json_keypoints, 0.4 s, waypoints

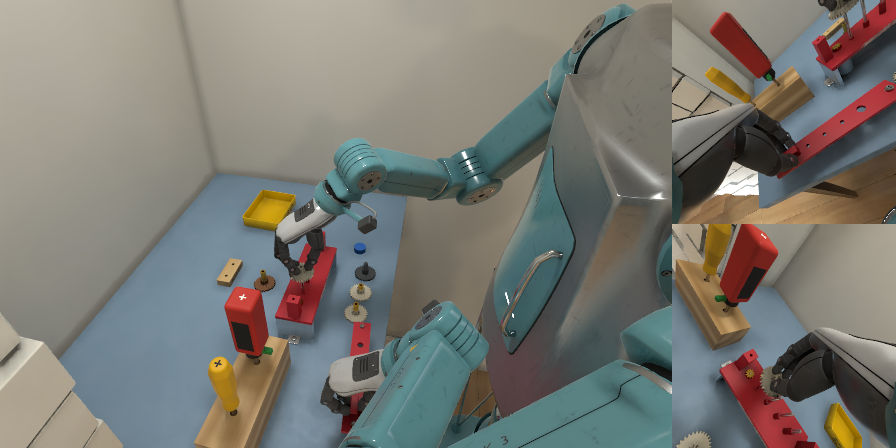R 465 -59 132, 0 0 -100, 92 39 0, 6, tips 14 35 124, 23 56 125, 6 57 125. L 313 129 63, 0 0 -100, -98 -22 0, 7, tips 15 -36 125, 24 -57 126, 6 -59 124. Base. Camera 254 418 657, 22 -74 -63, -96 -29 0
{"right": {"points": [465.6, -59.2, 251.9, 453.3, -64.2, 131.9, 477.4, -54.2, 131.8], "thumb": [14.4, 35.3, 124.3], "index": [23.4, 55.8, 125.1], "middle": [5.7, 56.8, 124.9]}, "left": {"points": [313.1, 128.9, 183.3, 299.3, 126.2, 63.3, 326.0, 132.2, 63.2], "thumb": [15.4, -35.8, 124.6], "index": [23.6, -57.3, 125.8], "middle": [6.3, -59.0, 124.5]}, "base": [0.0, 0.0, 0.000]}

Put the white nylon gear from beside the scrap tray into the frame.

{"right": {"points": [464.5, -58.7, 242.4, 455.9, -62.4, 122.4, 474.4, -54.6, 122.5], "thumb": [14.5, 43.7, 121.4], "index": [22.7, 52.5, 123.9], "middle": [5.6, 51.1, 122.2]}, "left": {"points": [313.1, 128.9, 183.5, 302.9, 127.0, 63.5, 322.4, 131.4, 63.4], "thumb": [18.5, -49.4, 120.3], "index": [21.7, -47.5, 122.6], "middle": [6.0, -56.2, 122.9]}, "base": [0.0, 0.0, -0.001]}
